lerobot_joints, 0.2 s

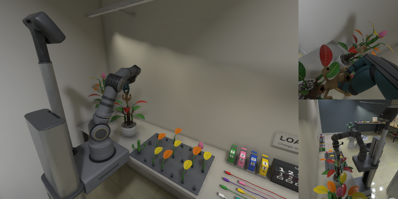R joints 22 22 48 77 19 75 -72, 454 203 386, 0 0 -100, -1 100 0, 8, tips 14 23 104, 14 51 105, 5 38 52. Torso joints 581. Base. Camera -283 -624 715, 74 59 -34, 62 -78 -2
{"j1.pos": 22.1, "j2.pos": 21.9, "j3.pos": 47.7, "j4.pos": 76.6, "j5.pos": 18.9, "j6.pos": 74.7, "j7.pos": -71.8, "grip.pos": 10, "thumb_x.pos": 13.8, "thumb_y.pos": 23.5, "thumb_z.pos": 104.3, "index_x.pos": 14.2, "index_y.pos": 50.9, "index_z.pos": 105.2, "middle_x.pos": 5.3, "middle_y.pos": 37.8, "middle_z.pos": 52.3, "t1.pos": 581.4, "forward.pos": 0.0, "left.pos": 0.0, "turn_left.pos": 0.0}

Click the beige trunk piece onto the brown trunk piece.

{"j1.pos": 22.7, "j2.pos": 22.0, "j3.pos": 47.5, "j4.pos": 79.6, "j5.pos": 19.3, "j6.pos": 71.7, "j7.pos": -73.3, "grip.pos": 0, "thumb_x.pos": 15.9, "thumb_y.pos": 40.2, "thumb_z.pos": 99.2, "index_x.pos": 15.9, "index_y.pos": 36.3, "index_z.pos": 99.6, "middle_x.pos": 5.3, "middle_y.pos": 37.8, "middle_z.pos": 52.2, "t1.pos": 581.4, "forward.pos": 0.0, "left.pos": 0.0, "turn_left.pos": 0.0}
